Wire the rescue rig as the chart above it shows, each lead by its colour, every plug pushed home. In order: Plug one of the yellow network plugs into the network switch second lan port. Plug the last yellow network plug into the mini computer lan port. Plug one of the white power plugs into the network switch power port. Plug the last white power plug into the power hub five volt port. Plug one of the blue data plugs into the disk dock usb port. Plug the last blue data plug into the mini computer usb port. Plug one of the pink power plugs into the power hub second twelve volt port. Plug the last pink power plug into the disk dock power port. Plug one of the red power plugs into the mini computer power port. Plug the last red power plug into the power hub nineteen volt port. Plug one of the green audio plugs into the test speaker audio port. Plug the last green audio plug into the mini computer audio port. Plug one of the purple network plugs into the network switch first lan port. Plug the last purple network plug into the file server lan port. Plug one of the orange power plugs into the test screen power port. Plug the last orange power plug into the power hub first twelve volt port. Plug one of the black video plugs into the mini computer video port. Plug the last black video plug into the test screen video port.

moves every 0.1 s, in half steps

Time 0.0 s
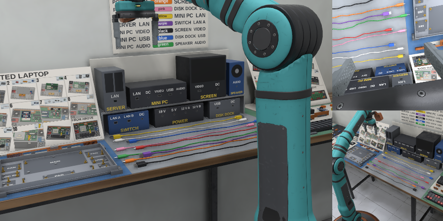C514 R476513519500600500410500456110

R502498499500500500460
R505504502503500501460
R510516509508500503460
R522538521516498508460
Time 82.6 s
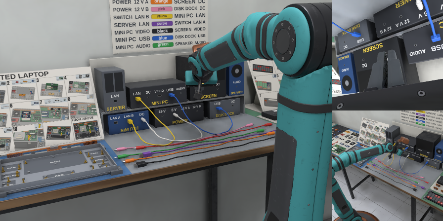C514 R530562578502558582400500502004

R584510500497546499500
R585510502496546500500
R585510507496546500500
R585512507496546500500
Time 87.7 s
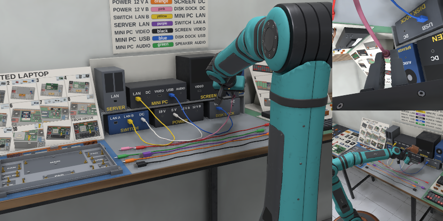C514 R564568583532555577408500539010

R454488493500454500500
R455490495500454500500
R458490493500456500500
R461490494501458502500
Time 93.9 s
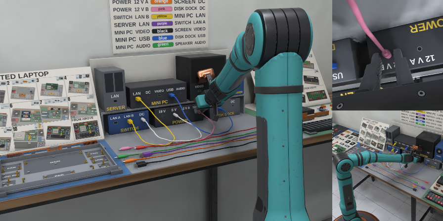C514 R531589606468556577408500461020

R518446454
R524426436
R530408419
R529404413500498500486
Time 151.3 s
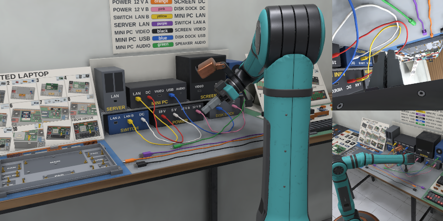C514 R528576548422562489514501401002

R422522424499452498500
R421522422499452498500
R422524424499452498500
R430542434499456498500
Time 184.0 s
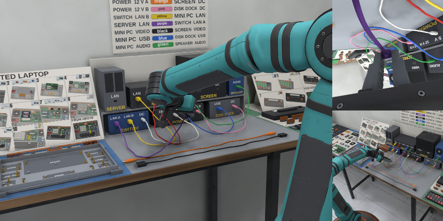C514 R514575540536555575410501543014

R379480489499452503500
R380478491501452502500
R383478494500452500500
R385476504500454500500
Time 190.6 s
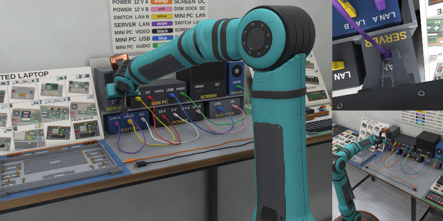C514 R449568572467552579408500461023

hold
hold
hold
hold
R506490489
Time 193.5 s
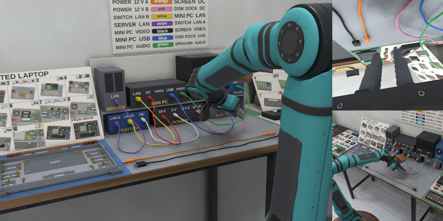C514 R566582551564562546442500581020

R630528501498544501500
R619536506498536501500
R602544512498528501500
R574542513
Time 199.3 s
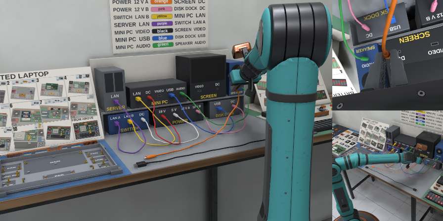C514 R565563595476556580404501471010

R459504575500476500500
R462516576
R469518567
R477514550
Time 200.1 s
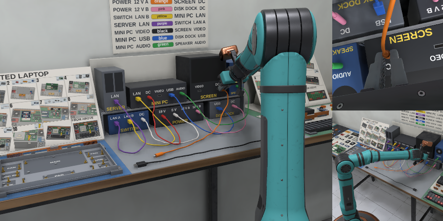C514 R556567613468556577408500461010

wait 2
R498498501
R496498506
R494498511
R494498511
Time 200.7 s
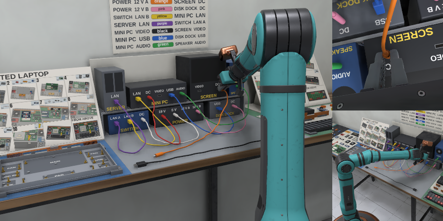C514 R556567614468556577408500461010

R494496511
R493496514
R492496516503500501500
R492496516
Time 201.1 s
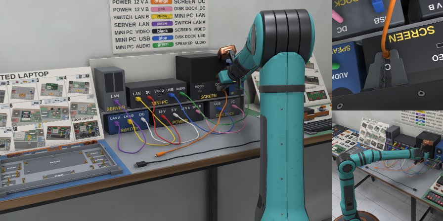C514 R555567616468557576408500461010

R493498516505500502500
hold
hold
hold
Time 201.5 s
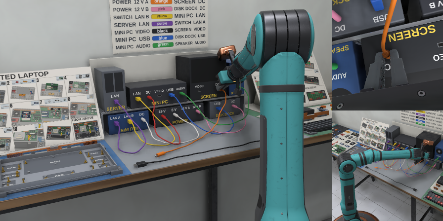C514 R555567617468556576408500461010

hold
R495496509
R494496511504500500500
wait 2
R497496503503500501500
R500496496500500500500
hold
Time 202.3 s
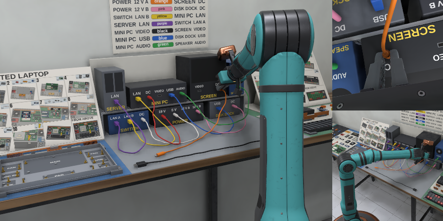C514 R555567617468556576408500461010

hold
R500496496
hold
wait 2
R500496496500500500510
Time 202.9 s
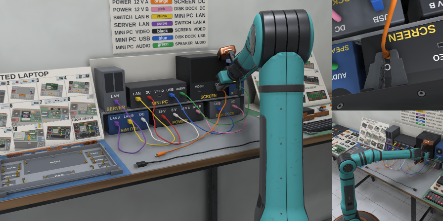C514 R555567617467556576408500461012

hold
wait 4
R498498496
hold
hold
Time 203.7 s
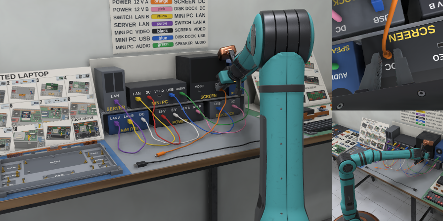C514 R555568616467556576408500461020

R497496497
hold
hold
hold
R505488485
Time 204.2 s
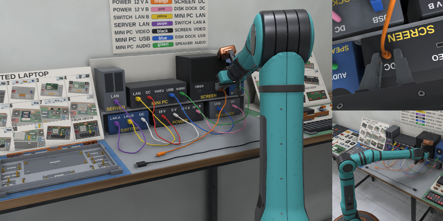C514 R555567616467556576408500461020

R509478470500500500486
R516462439500498500500
R517454415500492500500
R502464400500478500500
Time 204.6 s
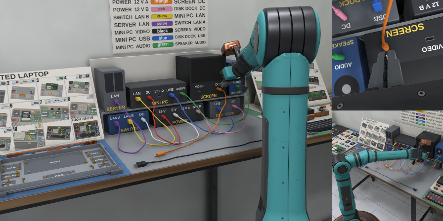C514 R557561606465556575409500458003

R482486397499466498500
R466508406497458499500
R457518410497454499500
R454522413497452499500
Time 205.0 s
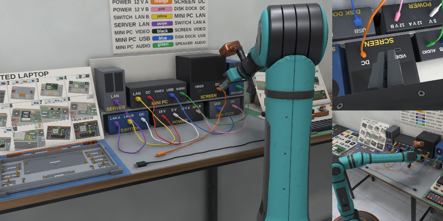C514 R552563589448557564422500437003

R454524413497452499500
R452524414497452499500
R450522415497452499500
R446522416497452499500
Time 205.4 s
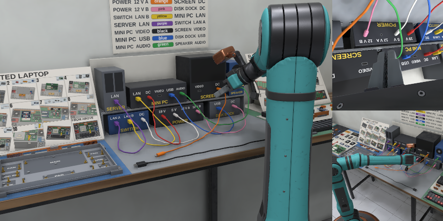C514 R544567574433558547443501418003

R443522418497452499500
R440522421497452499500
R436520422499452498500
R432520424498452496500
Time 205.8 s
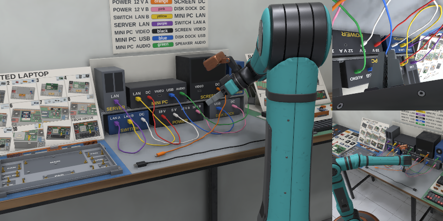C514 R534571560423559526469501405003

R430522425498452496500
R430520425497452497500
R430520425497452499500
R430520425497452499500
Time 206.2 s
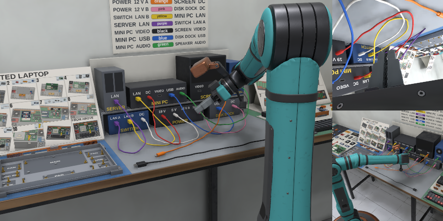C514 R522575547420561502497501400003

R430520425499452498500
R432520424499452498500
R432520424499452498500
R433520426499452498500
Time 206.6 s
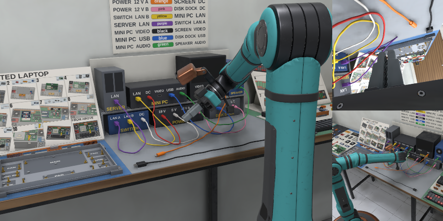C514 R510579533424562480526500403003

R431520427499452498500
R433522426499452498500
R433524426499452498500
R440534432499456498500
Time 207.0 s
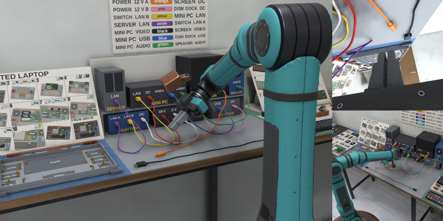C514 R498583520434563459553500415003

R448546441500460500500
R464550460500472500500
R481544480500484500517
R495528493
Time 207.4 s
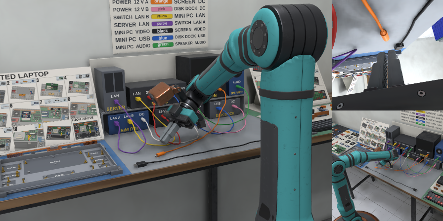C514 R493592514441563449565500424015

hold
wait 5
R502498499
hold
hold
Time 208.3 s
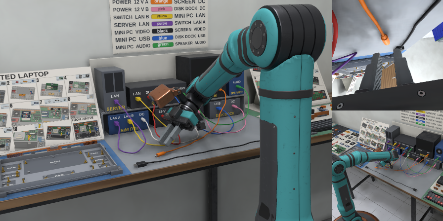C514 R493593514441563449565500424020

hold
R498504496497500503500
R498510496494500507500
R495522493491500510500
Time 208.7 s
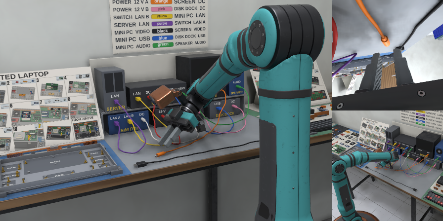C514 R493594514440560448565500424020

R494528491491500510500
R492530490
R493526492497500503500
R495516493
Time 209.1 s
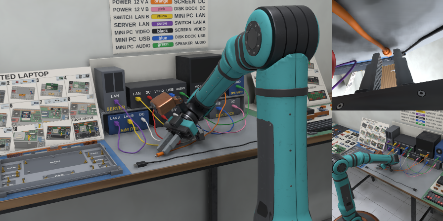C514 R491599513438556446565500424020

hold
hold
R499498498500500500480
hold
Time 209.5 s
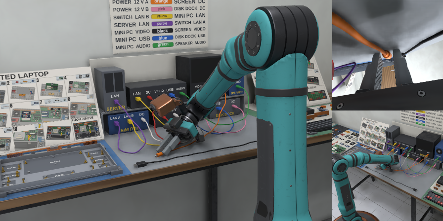C514 R491600513437556445565499424011

hold
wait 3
R501484497500502500500
R502466499500508500500
R506438504501518502500
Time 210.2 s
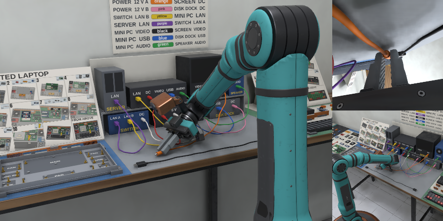C514 R491598513437556446564499423011

R513422510503528501500
R525426520503538501500
R535444529500542500500
R543462536500546500500
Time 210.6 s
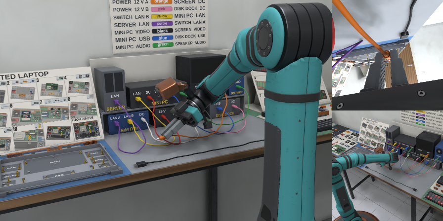C514 R495586516427556461547500412011

R545470542500546500500
R546472544502546499500
R545476547502546499500
R543478547502546499500
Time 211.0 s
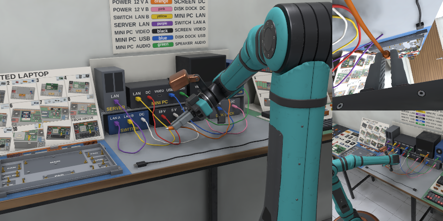C514 R503581524419556483521500402011

R542478550500546500500
R543478552500546500500
R543478554502546499500
R542478554502546499500
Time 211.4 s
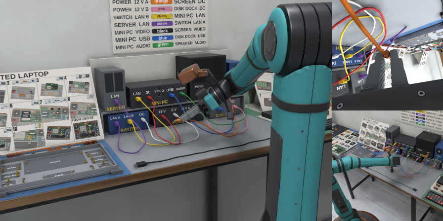C514 R510577534417556506493499400011

R542478554502548499500
R542478554502548499500
R543478554502548499500
R544478555502546499500
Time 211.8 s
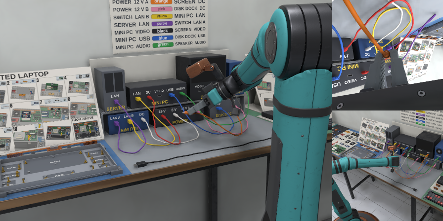C514 R518573544422556529464500407011

R542478556502546499500
R538478556502546499500
R532478556502546499500
R526478559502546499500
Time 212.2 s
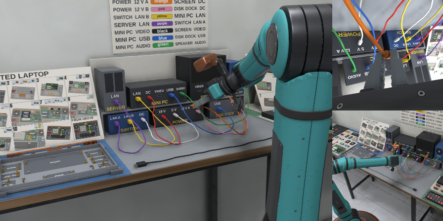C514 R525570554433556550440500420011

R522476560502546499500
R517476562502548499500
R512478562502548499500
R507484566499548498500
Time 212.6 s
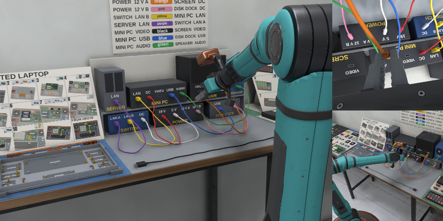C514 R528566566450556567420500441011

R503496572500544500500
R492526577502532499500
R482560577502520499500
R474582573502510499500
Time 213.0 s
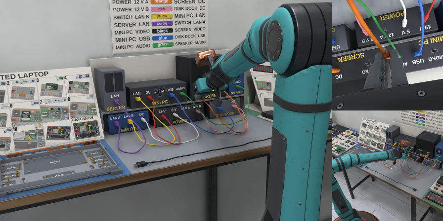C514 R527570579466556576409500459011

R472588570
R471582566
R473570565
R477550555
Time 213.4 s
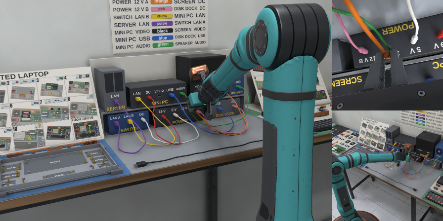C514 R522585592468556577408500461011

R482530542
R489512522
hold
hold
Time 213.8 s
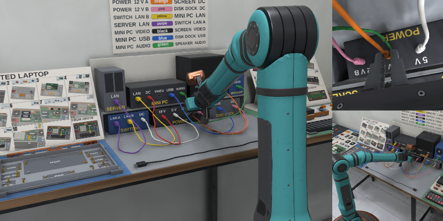C514 R520589597468556577408500461011

hold
R498498501
R496498506
R496498510
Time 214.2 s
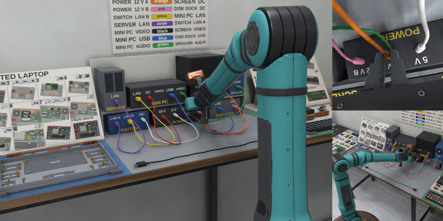C514 R520589598468555577408500461011

R495498513
R493498514
R493498514
R493498514
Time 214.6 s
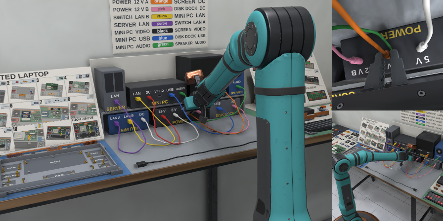C514 R519589600468556577408500461011

R492498516503500501500
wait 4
R496496510
R494496511503500501500
hold
hold
R497496503502500499500
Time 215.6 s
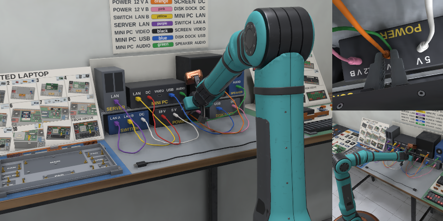C514 R518589601468555577408500461011

R501496497500500500500
R500498496
hold
hold
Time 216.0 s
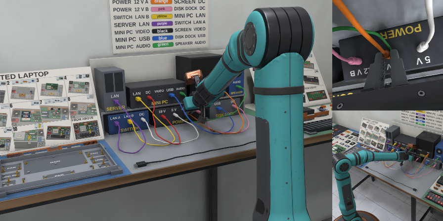C514 R518589601468555577408500461011

R500496496499500498510
hold
hold
hold
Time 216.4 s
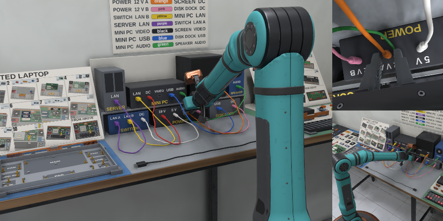C514 R518589601468556577408501461021

hold
hold
R503488490
R508474477
R517450456
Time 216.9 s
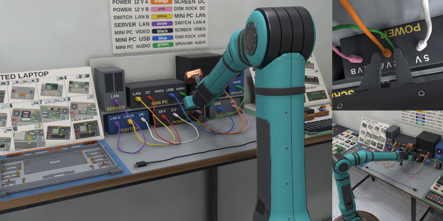C514 R519588600468556577408501461021

R524430438
R528412426
R531406418500498500508
R528412411500494500500
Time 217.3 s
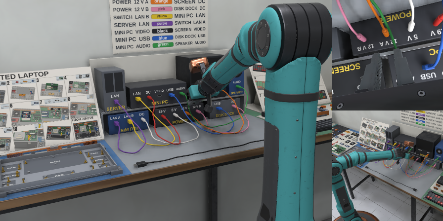C514 R524574588468556577408501461024

R524424404498488501500
R508460404498476501500
R493494410497466499500
R481522417497458499500
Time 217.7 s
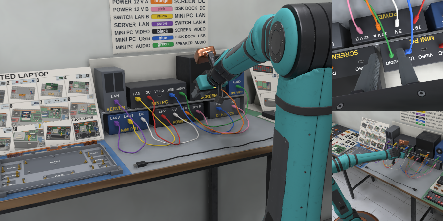C514 R526565571459556572413500450029

R476532421497454499500
R476536421497454499500
R475536422497454499500
R472534421497454499500
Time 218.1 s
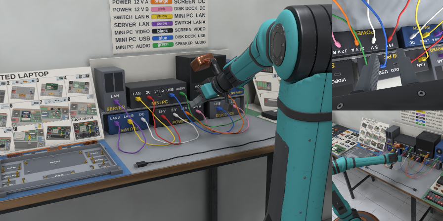C514 R522571557442558557430501428029

R470530421497454499500
R468524420497454499500
R466520421498454496500
R461516421498454496500
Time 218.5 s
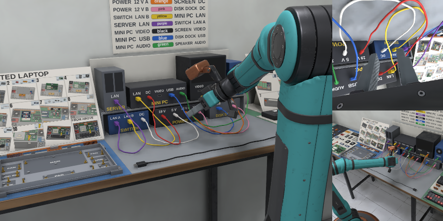C514 R517576543429559539452501412029

R457510420498452496500
R454506419497452499500
R452504420497454499500
R452504420497454499500
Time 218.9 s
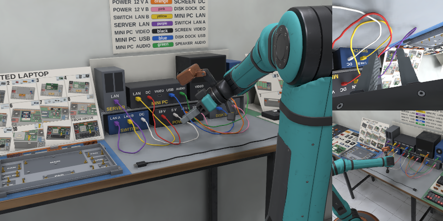C514 R509578529422560517479501402029

R455504421498454496500
R455506421499454498500
R454504419499454498500
R452504420499454498500
